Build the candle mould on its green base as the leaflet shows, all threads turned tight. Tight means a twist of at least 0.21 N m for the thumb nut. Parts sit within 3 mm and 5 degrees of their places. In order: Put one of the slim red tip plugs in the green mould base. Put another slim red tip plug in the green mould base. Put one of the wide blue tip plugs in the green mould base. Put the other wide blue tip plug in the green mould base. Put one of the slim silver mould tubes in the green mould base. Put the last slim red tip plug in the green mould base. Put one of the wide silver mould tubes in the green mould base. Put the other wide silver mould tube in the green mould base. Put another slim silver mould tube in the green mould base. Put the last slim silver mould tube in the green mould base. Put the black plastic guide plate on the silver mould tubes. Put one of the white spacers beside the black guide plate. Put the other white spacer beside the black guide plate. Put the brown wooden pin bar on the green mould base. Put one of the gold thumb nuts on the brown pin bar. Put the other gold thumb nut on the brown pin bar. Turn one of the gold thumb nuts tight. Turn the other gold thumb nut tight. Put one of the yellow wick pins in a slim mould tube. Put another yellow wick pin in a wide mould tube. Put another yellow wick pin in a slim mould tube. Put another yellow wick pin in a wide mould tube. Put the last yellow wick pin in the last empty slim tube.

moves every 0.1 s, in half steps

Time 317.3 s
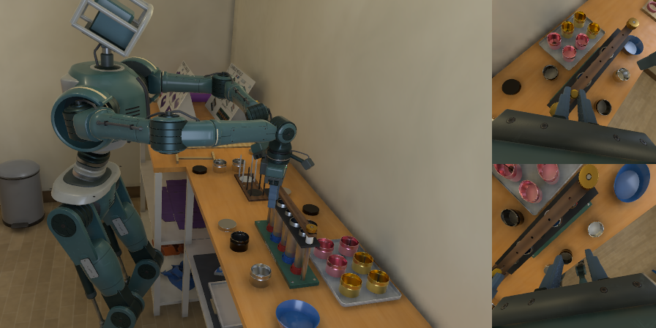C525 R538654527501600501480501402042e468598496 L546658569541582461432500427014e492609658

L497528499
L497524499
L497516499
hold
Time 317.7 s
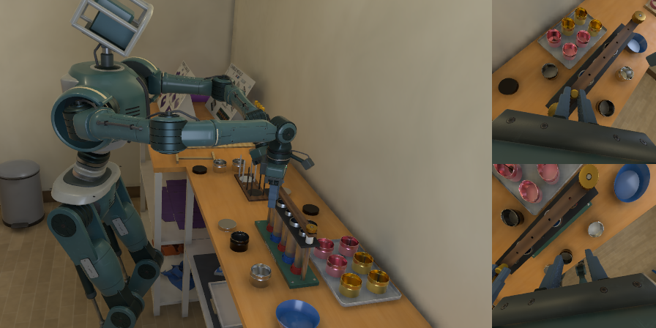C525 R538654527501600501480501402042e468598496 L546662569542582461432500427014e492612658

hold
L497502499501500502510
hold
hold
hold
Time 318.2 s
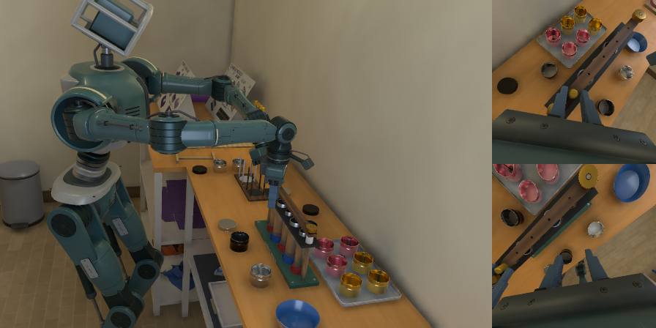C525 R537654527501600501480501402042e468598496 L546662568541583461432500427024e492612658

L501484504
Re500500500 L503456508e499472509
L501450534500494500500e497468528
L498468572500486500500e491480562
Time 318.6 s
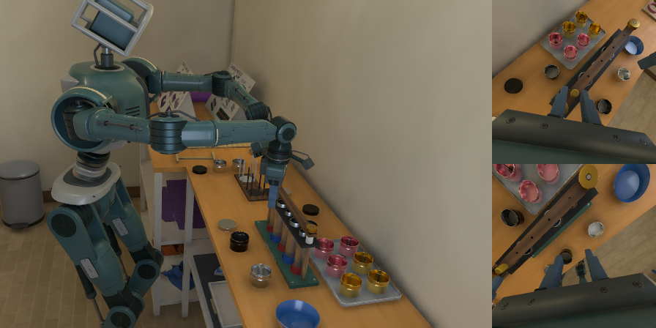C525 R537654527501600501480501402042e468598496 L546655572542583462433500426024e492608661

L499488599500482500500e483488583
L500496609500480500500e476490588
L500500609500480500500
L498500610500480500500
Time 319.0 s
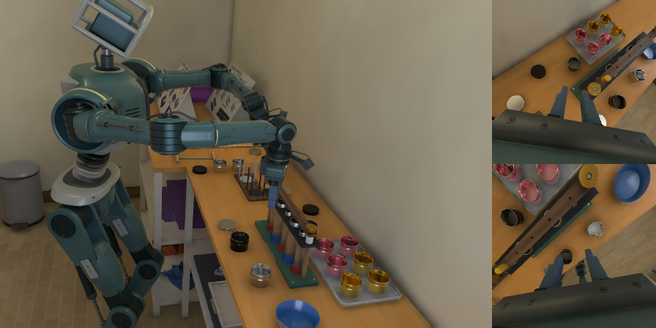C525 R538654527501600501480501402042e468599496 L546653595547582468445500417024e487606680

L498498610500480500500
L500500608501480502500e461496572
L500502608501480502500
L498500608500480500500
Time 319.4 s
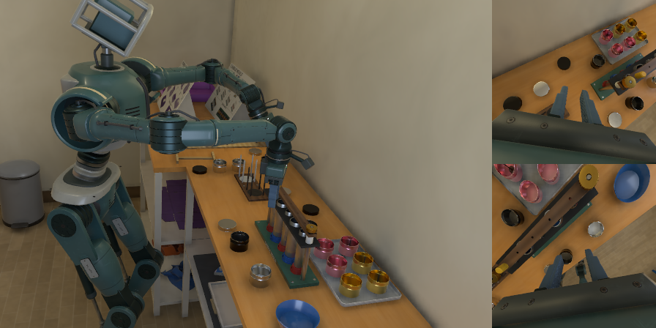C525 R538654527501600501480501402042e468598496 L545653619551582476458499409024e478606696

L498502610500480500500
L500500608502480499500
L498500610502478499500e447496551
L498500610500478500500
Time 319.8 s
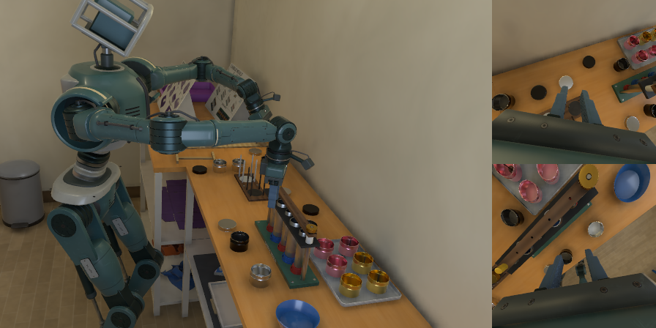C525 R538654527501600501480501402042e468598496 L545653644555582485474500404024e466607710

L498500608500480500500
L498502610501480502500
L498500610500480500500
L498498608500480500500
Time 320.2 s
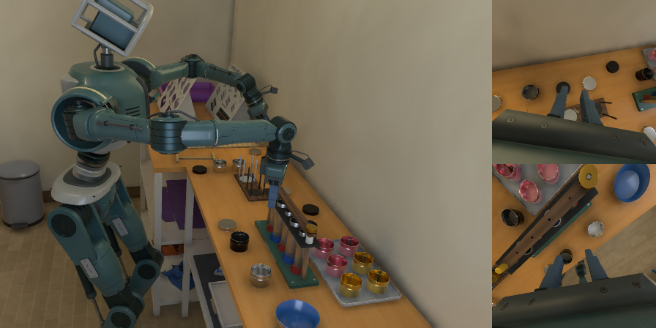C525 R538654527501600501480501402042e468598496 L544653668556582493489499401024e454608718

L498498608500480500500
L498500608502480499500
L498500610502480499500
L498500608500480500500
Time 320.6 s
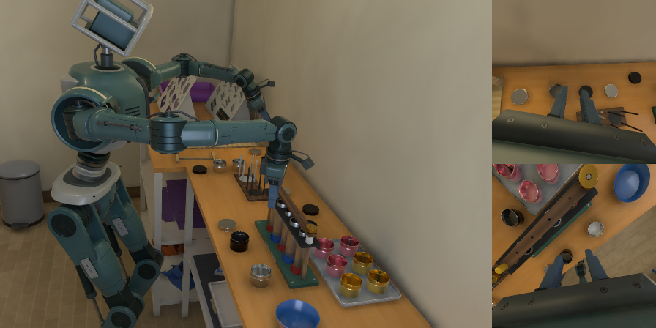C525 R538654527501600501480501402042e468598496 L543653693557582502504500400024e444610723

L498500610500478500500
L498500608500480500500
L498500608500480500500
L496500611502478499500
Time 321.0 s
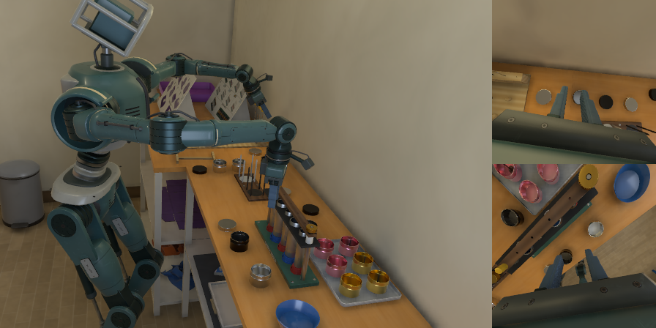C525 R538654527501600501480501402042e468598496 L542653717556582511520499402024e438610725

L496500611502480499500
L498500608500480500500e498494501
Re501496502 L498500608500480500500e504492499
L496500611502480499500
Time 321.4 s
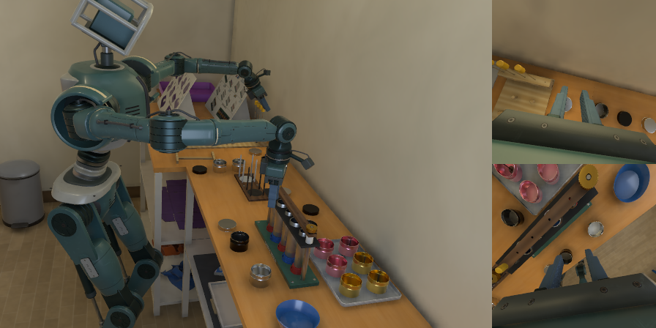C525 R537654527501600501480501402042e468598496 L541653742553582519535499406024e437610726

L496498611502480499500
L496500609500478500500
L497498600500480500500
L498498583502484499500
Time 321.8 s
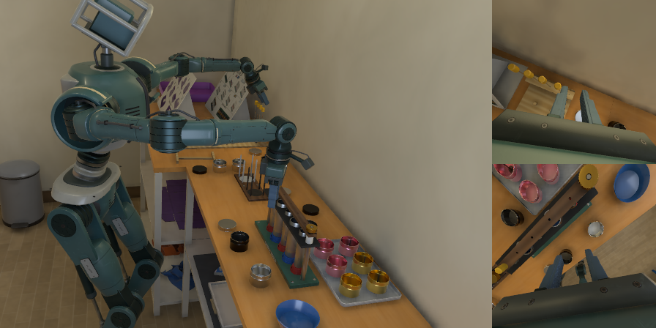C525 R537654527501600501480501402042e468598496 L540653766550582527549499413024e443610724

L499500555502490499500
L499500523
hold
hold
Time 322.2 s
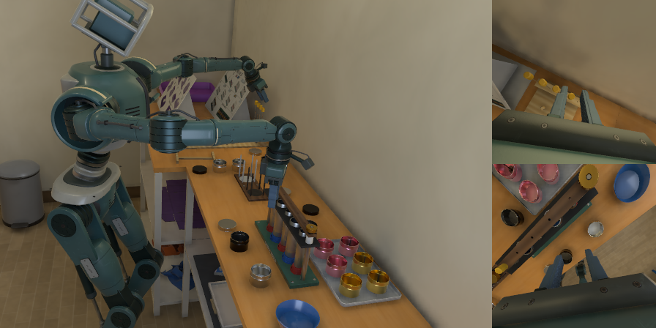C525 R538654527501600501480501402042e468598496 L540653773549582530552500415024e446610722

hold
hold
hold
L502500499
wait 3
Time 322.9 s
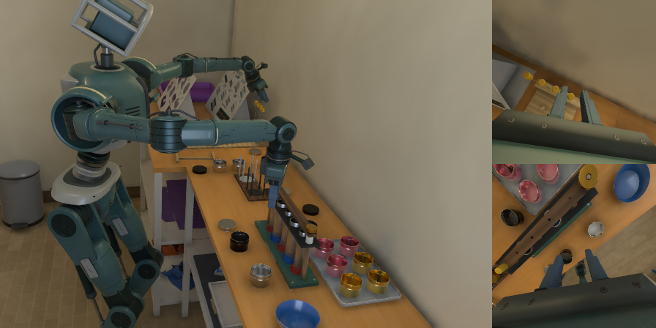C525 R538654527501600501480501402042e468598496 L540653773549582530552500415024e446610722

L500516500
L498530501
L498538501
L498538501
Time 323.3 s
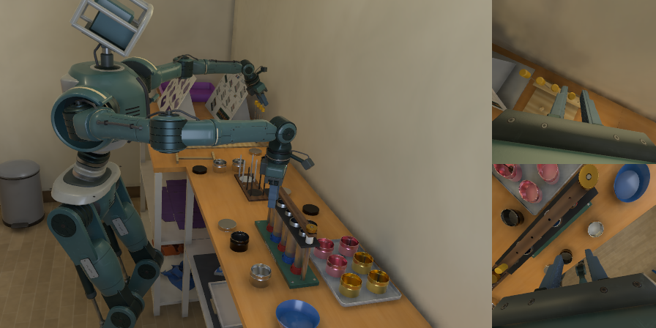C525 R538654527501600501480501402042e468598496 L540658773549582530552500415024e446611722

L497538499
L497534499
L500520500
hold
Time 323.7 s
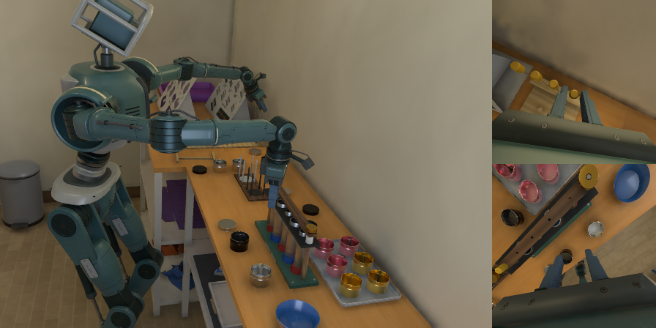C525 R538654527501600501480501402042e468598496 L540665773549582530553500415024e446613722

hold
L500500500498500501476
hold
L500500500
